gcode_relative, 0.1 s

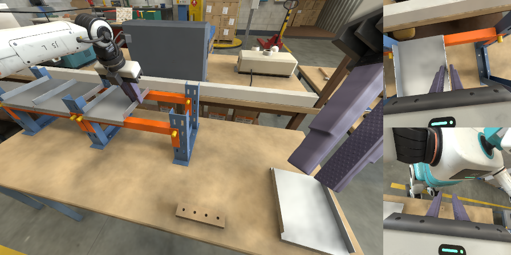R 219 -161 379, -37 57 -73, 35 82 46, 32. L 671 146 212, 33 -9 -94, -33 -94 -2, 17. Base. Head -7 43. Camera 152 -10 521, 72 -9 -68, -12 -99 0

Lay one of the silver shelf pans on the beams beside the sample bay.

T1 G91 G1 X10.9 Y-9.7 Z-21.4 A-0.6 B0.9 C-0.9 S31.7
T2 G91 G1 X-0.4 Y-0.4 Z-0.7 A0.0 B0.0 C0.0 S17.7
